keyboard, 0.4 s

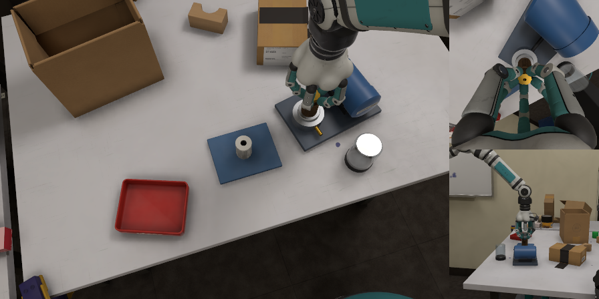R 136 674 398, 0 100 0, 18 0 -98, 21, tips 0 -17 147, 18 -5 147, 12 16 146, -11 14 147, -16 -6 147. Camera 791, -6 92 39, 100 6 0

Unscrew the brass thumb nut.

> r1 e7 z4 thumb 0 -4 0 index 5 -2 1 middle 3 5 0 ring -4 4 0 little -4 -2 1
